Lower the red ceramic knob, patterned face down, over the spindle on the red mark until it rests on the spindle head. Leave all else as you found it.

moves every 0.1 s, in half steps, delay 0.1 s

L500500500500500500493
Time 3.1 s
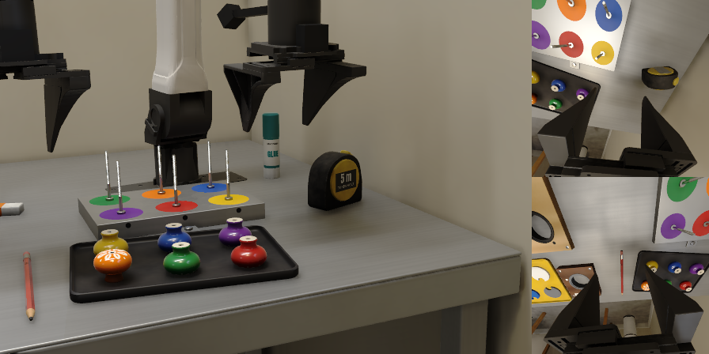C513 R431531428500600500588500547075 L500531459500600500588500547075

L495502478
L488504443500500500493
L482508415
L478512398500500500493
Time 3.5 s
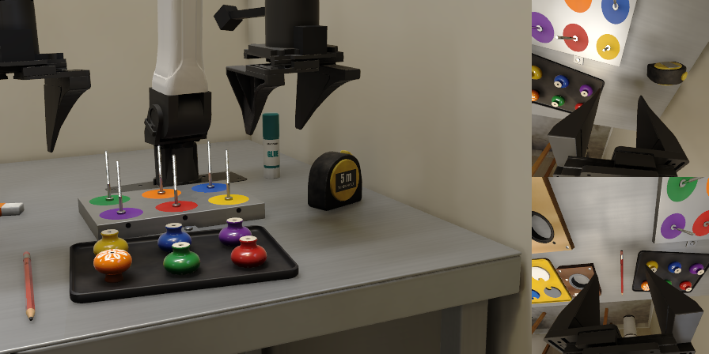C513 R431531428500600500588500548075 L499532452500600499588500547061

L477520393
L477526393503500500496
L478536396
L479548400
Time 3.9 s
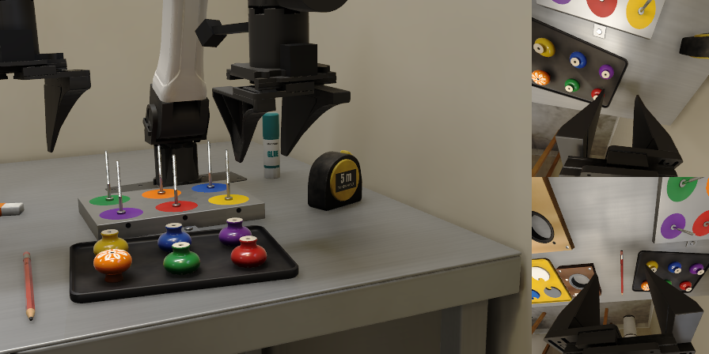C513 R431531428500600500588500547075 L495536431500600499588500547050

L482554418
L487556440
L492542462
L497524482
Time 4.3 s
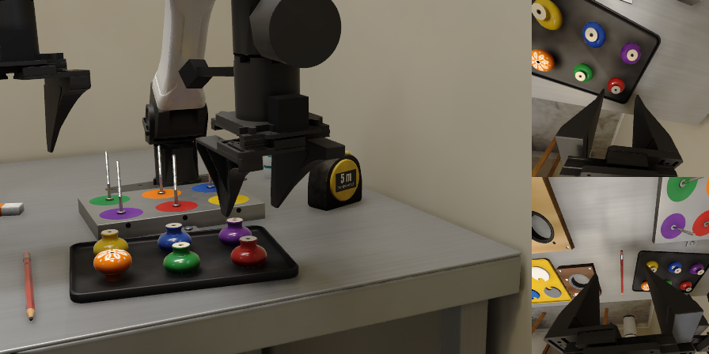C513 R431531428500600500588500547075 L493546417500600500588500547050

L499508494500500500500
hold
hold
L499516502497500500500
L496538502490500500500
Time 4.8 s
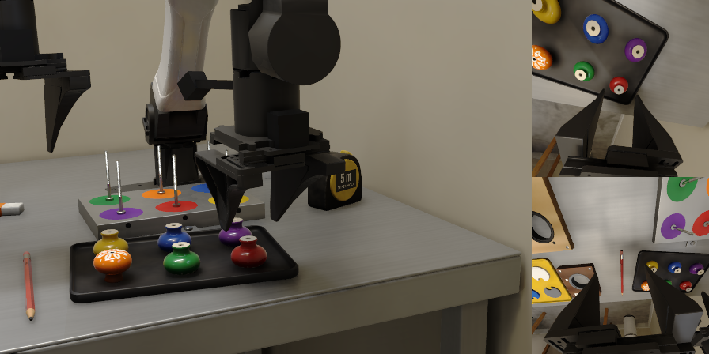C513 R431531428500600500588500548075 L492548415500600500588500547050

L493548502488500498500
L497542500
L500526500497500500500
hold
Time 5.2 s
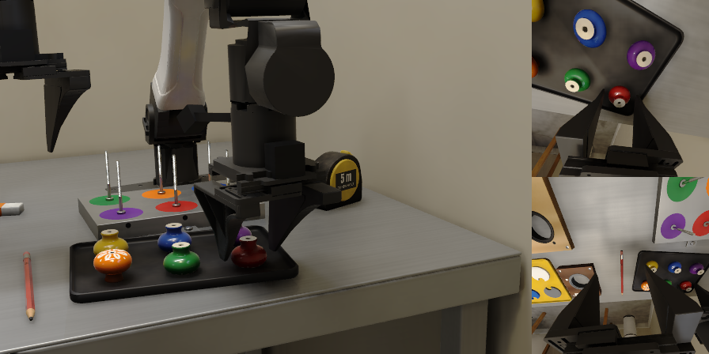C513 R431531428500600500588500548075 L492556416501600494588502547050

hold
hold
L500502500500500500480
hold
hold
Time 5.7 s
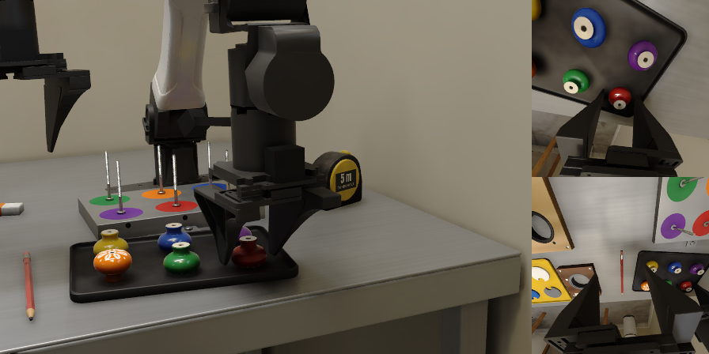C513 R431531428500600500588500547075 L492556416501600494588502547042

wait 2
L498502499500500500495
hold
L500500500
hold
L499494502
L497466503
L494436511
L485418527
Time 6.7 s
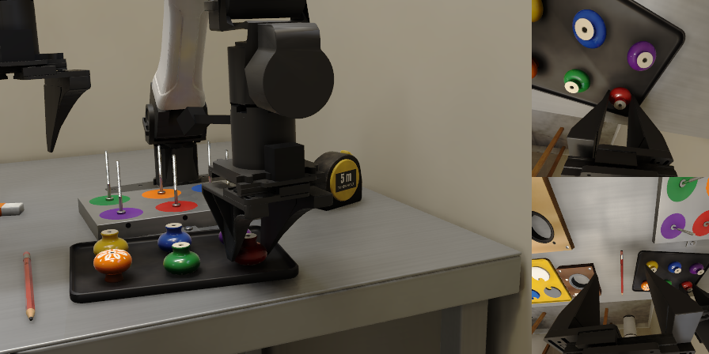C513 R431531428500600500588500548075 L491553416501600494588502547034

L474416546
L462424567
L454442584
L451460594
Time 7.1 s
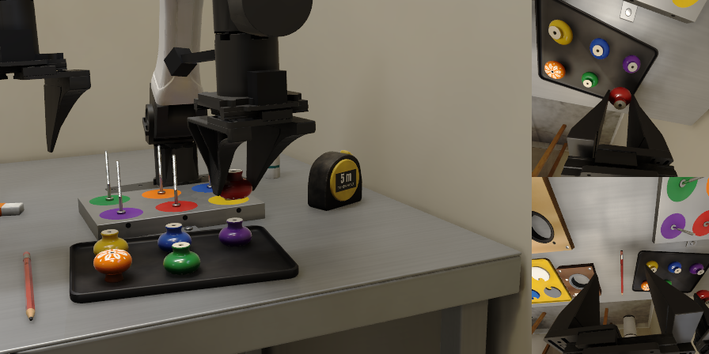C513 R431531428500600500588500548075 L487539423501600494588502547034

L449476598
L449490598
L452502593
L459510578
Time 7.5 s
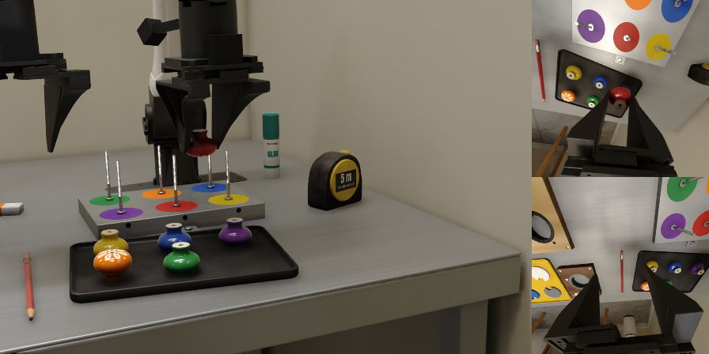C513 R431531428500600500588500548075 L477534442500600495588502547034

L469516560
L483512533
hold
hold
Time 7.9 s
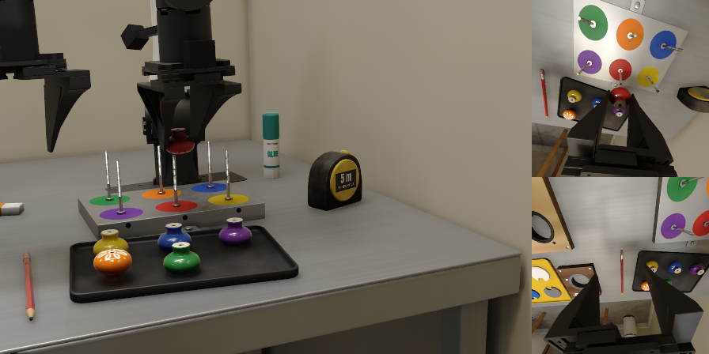C513 R431531428500600500588500548075 L471536453500600495588502547034

hold
L495502506499500502500
L490504512
L489504514500500503500
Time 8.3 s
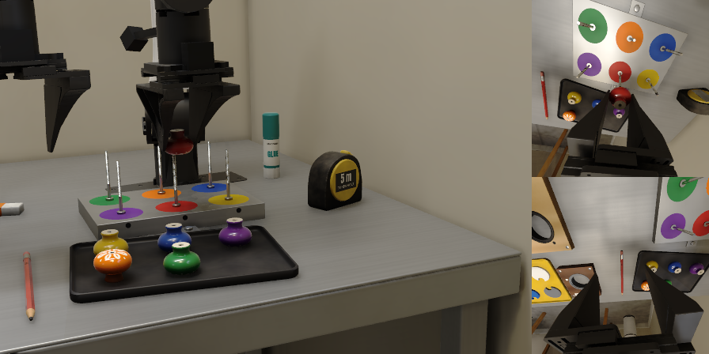C513 R431531428500600500588500548075 L470536455500600494588503547034

L491504511
hold
hold
hold
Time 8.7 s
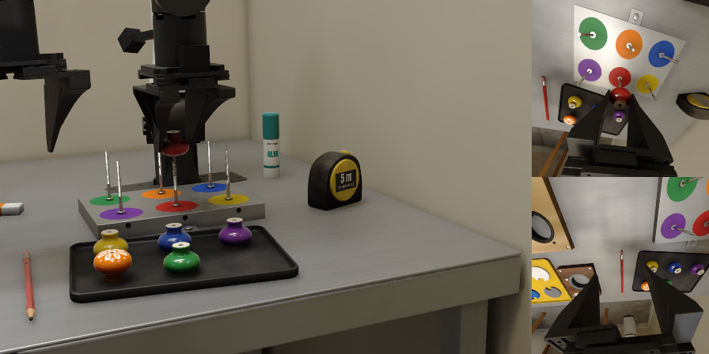C513 R431531428500600500588500548075 L469537456499600495588503547034

L497500500
hold
L497500500
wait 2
L498506499
L498510499
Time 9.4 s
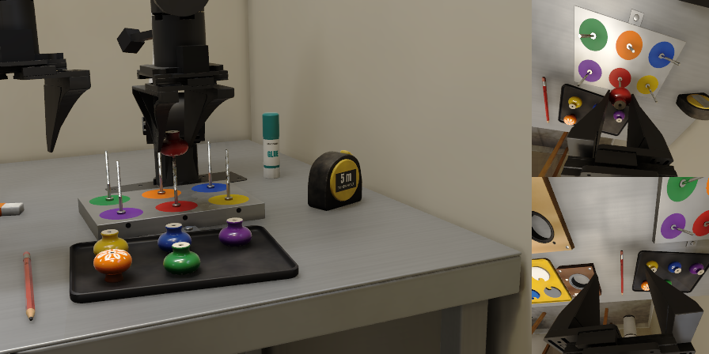C513 R431531428500600500588500548075 L468537456499600495588503547034

hold
hold
hold
L500496497
L501492498
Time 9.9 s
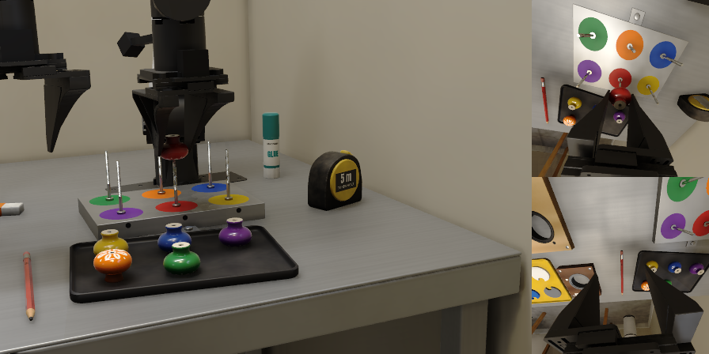C513 R431531428500600500588500548075 L468538456499600495588503547034

hold
L500498497
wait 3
L500500497
hold
hold
L501500496
hold
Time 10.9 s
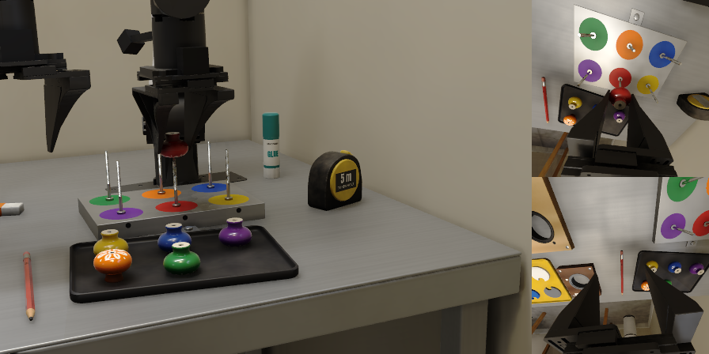C513 R431531428500600500588500548075 L469537456499600495588503547034

L501500496
hold
L501500496
hold
hold
L502500494
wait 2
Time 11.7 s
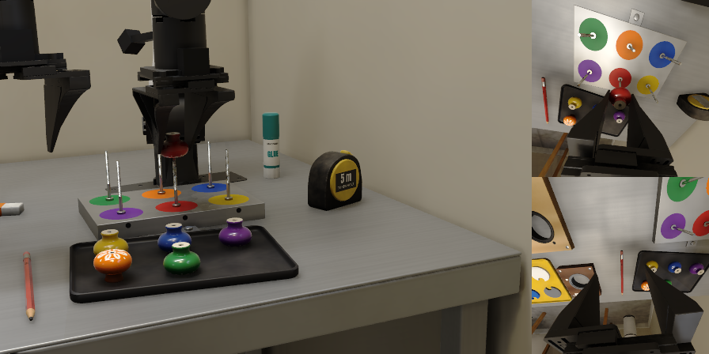C513 R431531428500600500588500548075 L469537456498600496588503547034

L502504494
L504510493
hold
hold
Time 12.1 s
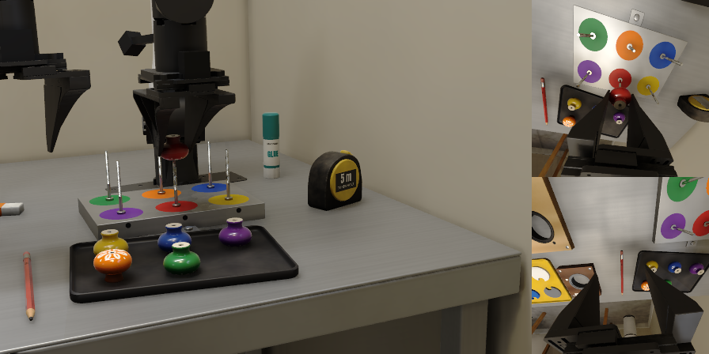C513 R431531428500600500588500548075 L469538456498600496588504547034

hold
L504516493
L504530493
L504540493
L505546491
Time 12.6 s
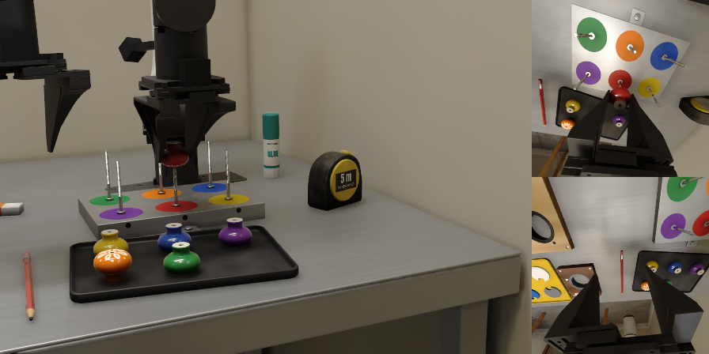C513 R431531428500600500588500548075 L469542456498600496588504548034

L503548490
L503546490
L503538490
L506530489
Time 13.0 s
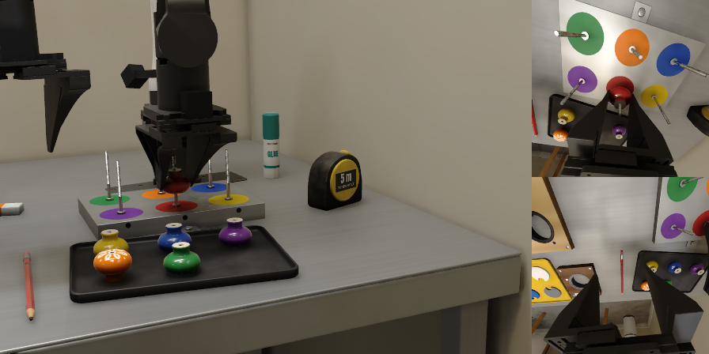C513 R431531428500600500588500548075 L469549456498600496588504547034

L506518489
hold
hold
L505508488494500498514
hold
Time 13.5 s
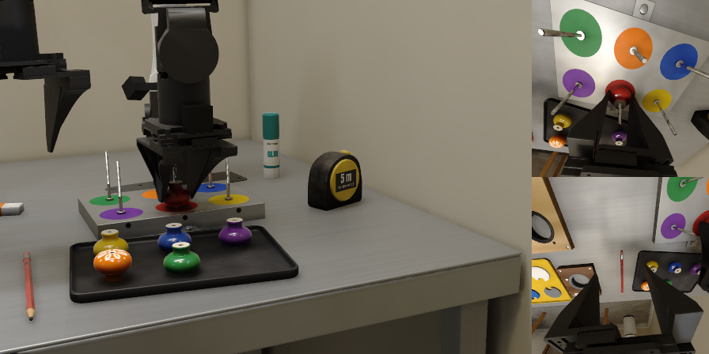C513 R431531428500600500588500548075 L469552456497600497588504547034

hold
hold
L504488495
L504462498
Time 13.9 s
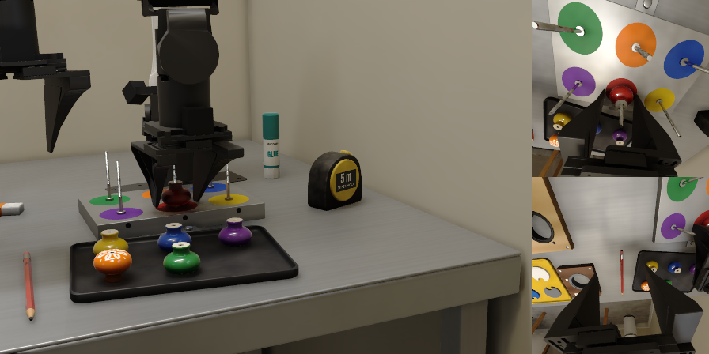C513 R431531428500600500588500548075 L469553455498600495588504547048

L504432498
L503414500
L502408501
L502414501
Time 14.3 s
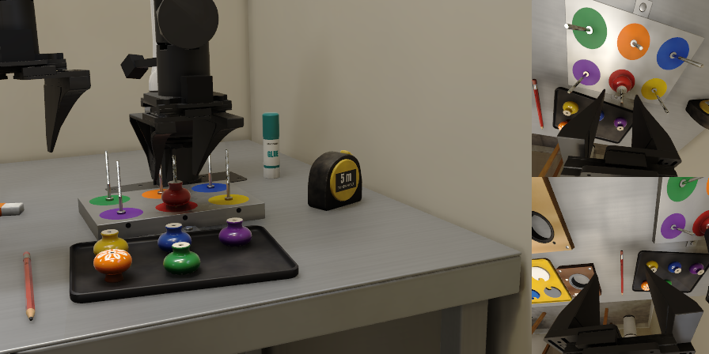C513 R431531428500600500588500548075 L469542455498600494588505547048

L502436501
L502464501
hold
hold
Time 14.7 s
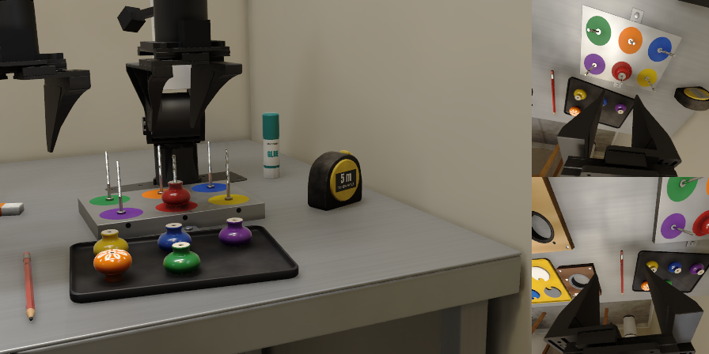C513 R431531428500600500588500548075 L469530455498600494588505547048

hold
hold
hold
hold
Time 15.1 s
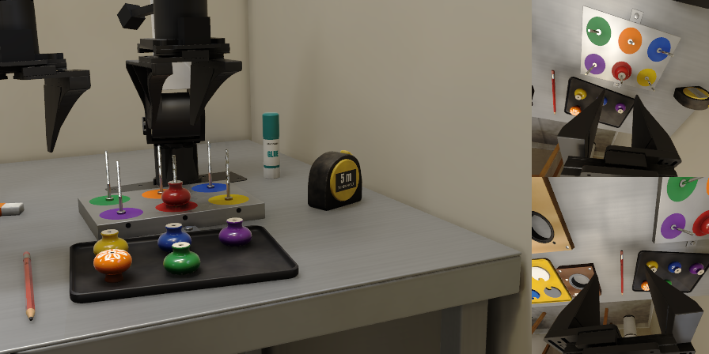C513 R431531428500600500588500548075 L469530455498600494588505547048

hold
hold
hold
hold
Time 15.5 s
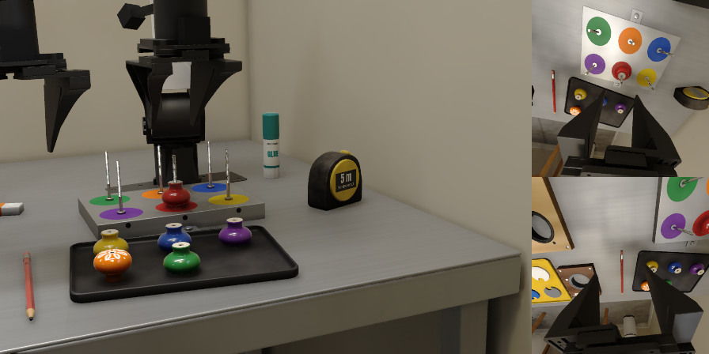C513 R431531428500600500588500548075 L469530455498600494588505547048

done
